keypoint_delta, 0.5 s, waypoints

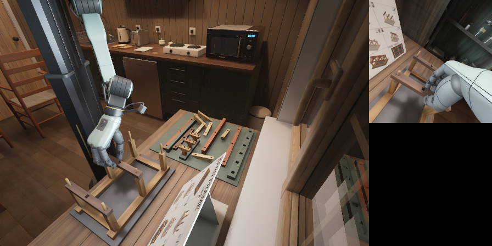R -262 468 442, 4 100 -3, -51 -1 -86, 16, tips 19 37 149, 31 71 150, 8 72 149, -14 45 71. Base. Camera 594, -1 57 82, 100 2 0

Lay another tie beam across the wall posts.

R500522499493500488507500512t504534486i497482493m499485492r500500500 B500500500
